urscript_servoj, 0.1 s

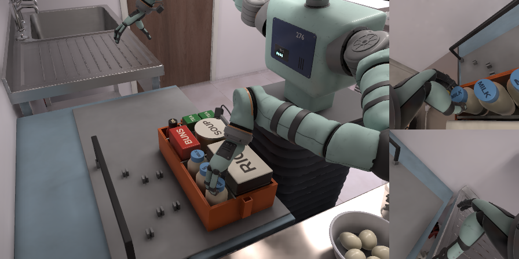R joints 87 112 -85 112 100 -54 47, 461 -459 249, 0 1 -100, 100 -9 0, 81, tips 13 -22 96, 18 101 97, 3 101 98. L joints 62 66 -62 126 81 -117 142, 463 235 130, 0 -1 -100, -86 -51 0, 31, tips 13 -16 104, 18 -61 105, 4 -59 105. Torso joints 251. Base. Camera 723 665 649, -34 -73 -59, -91 42 0
servoj([1.5125, 1.9483, -1.4891, 1.9626, 1.7520, -0.9378, 0.8123]) # right
rq_move(0) # right
set_thumb([0.013, -0.022, 0.096]) # right
set_index([0.018, 0.101, 0.097]) # right
set_middle([0.003, 0.101, 0.098]) # right
servoj([1.0810, 1.1457, -1.0756, 2.2074, 1.4171, -2.0496, 2.4810]) # left
rq_move(156) # left
set_thumb([0.013, -0.016, 0.104]) # left
set_index([0.018, -0.061, 0.105]) # left
set_middle([0.004, -0.059, 0.105]) # left
set_torso([0.251])
set_base([0.000, 0.000, 0.0000])

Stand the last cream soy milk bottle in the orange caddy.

set_thumb([0.012, -0.022, 0.096]) # right
set_index([0.018, 0.101, 0.096]) # right
set_middle([0.003, 0.102, 0.098]) # right
servoj([1.0841, 1.1455, -1.0751, 2.2070, 1.4220, -2.0515, 2.4815]) # left
rq_move(144) # left
set_thumb([0.013, -0.015, 0.104]) # left
set_index([0.018, -0.063, 0.105]) # left
set_middle([0.004, -0.061, 0.105]) # left
